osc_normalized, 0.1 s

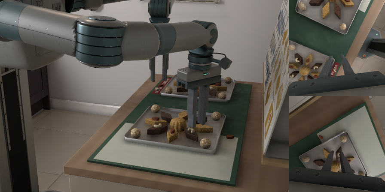R 647 -83 64, 0 0 -100, -60 -80 0, 26. L 447 210 95, 0 0 -100, -84 -54 0, 34. Base. Camera 815 -1119 518, -29 90 -34, 95 31 0

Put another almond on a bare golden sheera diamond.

[0.099, 0.035, -0.005, 0.003, -0.004, 0.254, 0.59, 0.000, 0.000, 0.000, 0.000, 0.000, 0.000, 0.47, 0.000, 0.000, 0.000]
